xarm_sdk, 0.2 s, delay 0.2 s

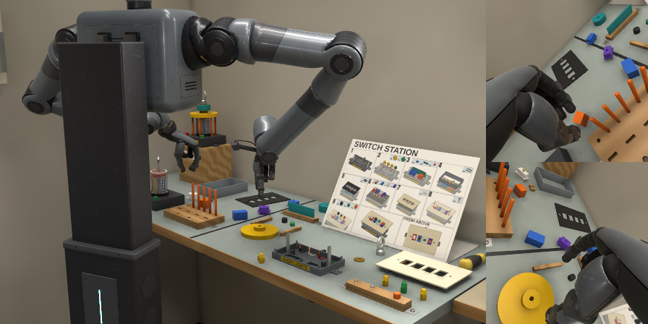R 340 -209 141, 0 0 -100, 93 37 0, 46, tips 16 4 123, 27 88 125, 6 44 75, -13 40 66. L 430 97 162, 1 -1 -100, -82 58 -1, 18, tips 17 -29 124, 25 -64 125, 6 -64 125, -13 -40 66. Base. Camera -1151 -834 581, 89 41 -21, 42 -91 -1
right.set_servo_cartesian([340.4, -209.3, 141.4, 180.0, 0.0, 111.8])
right.set_gripper_position(407)
right.move_thumb(16.3, 3.5, 123.3)
right.move_index(27.3, 88.3, 125.1)
right.move_middle(5.6, 43.6, 74.8)
right.move_ring(-13.1, 40.2, 66.3)
left.set_servo_cartesian([429.8, 97.0, 161.8, -179.5, -0.1, -125.3])
left.set_gripper_position(160)
left.move_thumb(16.9, -29.4, 123.7)
left.move_index(25.1, -64.1, 124.7)
left.move_middle(5.6, -63.9, 124.7)
left.move_ring(-13.1, -40.5, 66.3)
base.move(0.0, 0.0, 0.0)

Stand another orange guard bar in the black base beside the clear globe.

right.set_servo_cartesian([340.5, -209.2, 141.4, 179.9, 0.0, 111.8])
right.move_thumb(16.4, 3.6, 123.4)
right.move_index(26.8, 88.0, 125.1)
right.move_middle(5.6, 43.8, 74.5)
right.move_ring(-13.2, 40.2, 66.4)
left.set_servo_cartesian([422.8, 77.7, 152.9, -179.7, -0.4, -127.1])
left.move_thumb(17.0, -29.3, 123.7)
left.move_index(25.1, -63.4, 124.5)
left.move_middle(5.6, -64.7, 124.8)
left.move_ring(-13.2, -40.6, 66.0)
